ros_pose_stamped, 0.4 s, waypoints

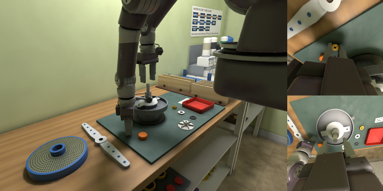R 509 4 1077, 1 0 -100, -1 -100 0, 50. L 458 168 895, 0 0 -100, 76 -65 0, 23. Base. Camera -6 497 1266, 69 -62 -36, -68 -74 -3
right_pose: {position: {x: 0.5088, y: 0.0043, z: 1.0769}, orientation: {x: 1.000, y: -0.004, z: 0.003, w: 0.001}}
right_gripper: {position: 0.0502}
left_pose: {position: {x: 0.4582, y: 0.1684, z: 0.8949}, orientation: {x: -0.909, y: -0.417, z: 0.001, w: 0.002}}
left_gripper: {position: 0.0231}
base: {forward: 0.0000, left: 0.0000, turn_left: 0.000}

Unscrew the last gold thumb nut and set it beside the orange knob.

right_pose: {position: {x: 0.5087, y: 0.0050, z: 1.0019}, orientation: {x: 1.000, y: -0.004, z: 0.002, w: 0.001}}
left_pose: {position: {x: 0.4582, y: 0.1678, z: 0.8939}, orientation: {x: -0.909, y: -0.417, z: 0.001, w: 0.001}}
left_gripper: {position: 0.0131}
base: {forward: 0.0001, left: 0.0001, turn_left: 0.000}
